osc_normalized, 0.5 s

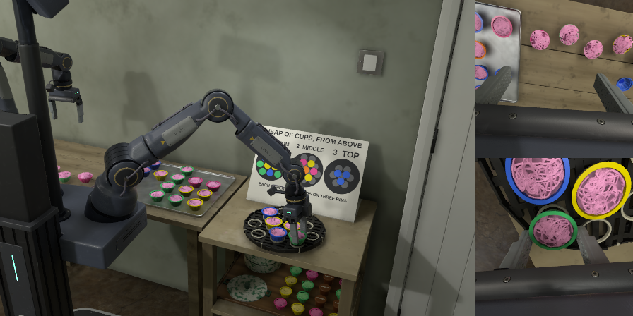R 234 -726 804, -4 -17 -99, 98 -21 0, 59. L 411 250 1031, 0 0 -100, 0 100 0, 110. Base. Camera -1058 -902 1644, 87 27 -41, 30 -95 2

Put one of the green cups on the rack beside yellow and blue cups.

[0.001, -0.002, -0.034, -0.001, -0.003, -0.008, -0.31, 0.000, 0.000, 0.000, 0.000, 0.000, 0.000, -1.00, 0.000, 0.000, 0.000]
